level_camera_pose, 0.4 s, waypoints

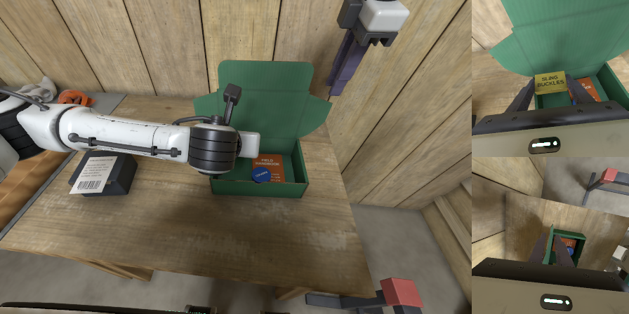R 225 228 410, 1 99 12, -5 12 -99, 24. L -6 360 373, 9 65 75, 99 0 -13, 79. Base. Camera 482, 0 76 65, 100 0 0
R556557352501599512495512401024 L498590343509565575599500487079 B500500500

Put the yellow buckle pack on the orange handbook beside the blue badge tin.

R556557352500599512495512401024 L525592343505565576600500494077
